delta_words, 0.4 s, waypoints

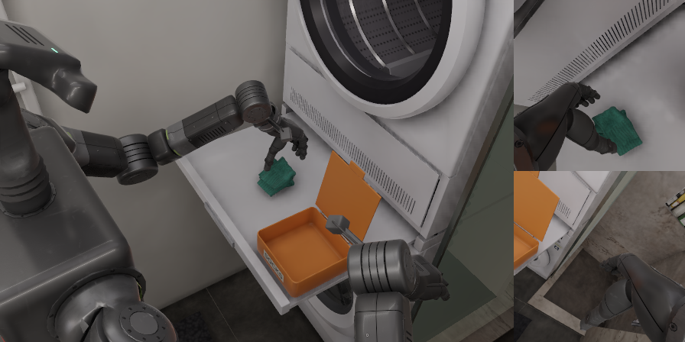R 240 733 445, 0 100 0, 82 0 57, 96, tips 15 -12 123, 21 106 124, 4 106 125, -13 107 122, -28 104 102. L 78 861 915, -8 100 -5, -83 -10 -55, 88, tips 15 5 124, 21 -99 126, 4 -98 126, -12 -98 122, -28 -98 105. Base. Camera 932, 1 70 71, 100 -1 0

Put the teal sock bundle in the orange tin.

R right 0 tipaway 0 L left 11 up 1 near 10 tipaway 3 ccw 1 tipright 5 open 3t500502500i500499500m500498500r500497500l500498499 B500500500
